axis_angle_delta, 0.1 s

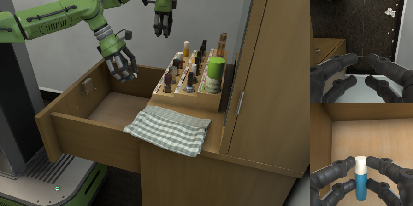R 414 80 153, 51 0 -86, -1 -100 0, 12, tips 19 -14 146, 18 13 146, -18 13 146, -18 -15 146. L 451 372 212, 0 0 -100, -1 100 0, 12, tips 18 14 147, 18 -14 146, -18 -14 146, -18 14 147. Base. Camera 725 -613 564, -24 78 -57, 95 30 1

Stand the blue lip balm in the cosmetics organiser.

right position: 3.0 0.3 4.3; rotation: 0.19 -0.98 -0.10 16.9; gripper: 0.0; thumb: 0.0 1.0 -0.4; index: 0.0 -1.5 -0.6; middle: 0.0 -1.5 -0.7; ring: 0.0 1.5 -0.6
left position: 0.0 0.0 0.0; gripper: 1.1; thumb: 0.0 0.0 0.0; index: 0.0 0.0 0.0; middle: 0.0 0.0 0.0; ring: 0.0 0.0 0.0
base: 0.0 0.0 0.0
